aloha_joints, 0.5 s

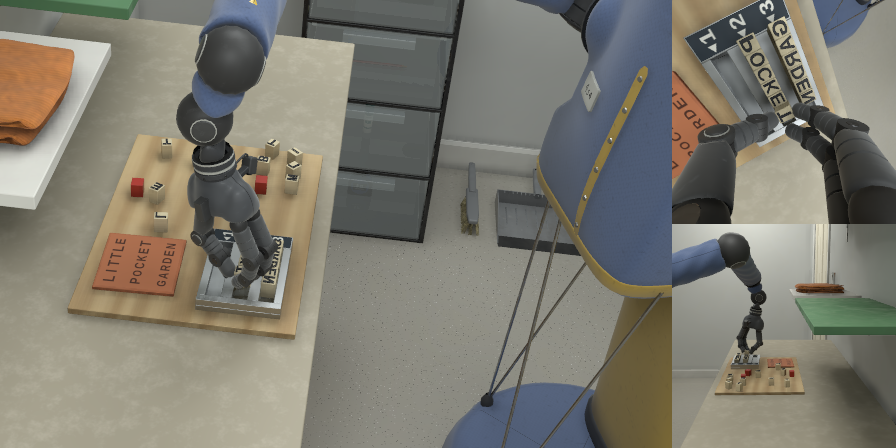R joints 111 11 -112 91 -70 31 36, 738 92 71, -19 6 -98, -68 71 18, 12, tips 0 -18 176, 15 19 178, -15 13 176. Torso joints 544. Base. Camera 955 1358 1148, -22 -76 -61, -97 21 9
[1.929, 0.186, -1.947, 1.585, -1.227, 0.542, 0.634, 0.08, 0.000, -0.018, 0.176, 0.015, 0.019, 0.178, -0.015, 0.013, 0.176, 0.544, 0.000, 0.000, 0.000]

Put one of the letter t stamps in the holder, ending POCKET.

[1.933, 0.193, -1.947, 1.631, -1.213, 0.465, 0.672, 0.00, 0.000, -0.013, 0.174, 0.015, 0.012, 0.176, -0.015, 0.014, 0.176, 0.544, 0.000, 0.000, 0.000]
